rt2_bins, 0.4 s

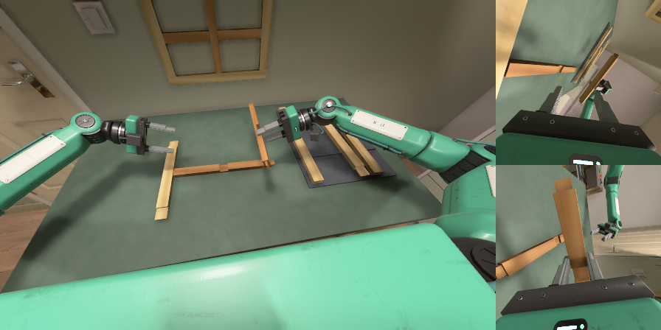R 525 -119 963, 0 93 -36, 0 36 93, 31. L 563 185 950, 1 -93 -37, 38 -34 86, 64. Base. Head -9 53. Camera 128 -11 1343, 60 -9 -80, -15 -99 0

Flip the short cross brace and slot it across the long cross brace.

0 113 200 141 173 130 127 255 130 106 143 89 89 121 116 128 128 128 128 128
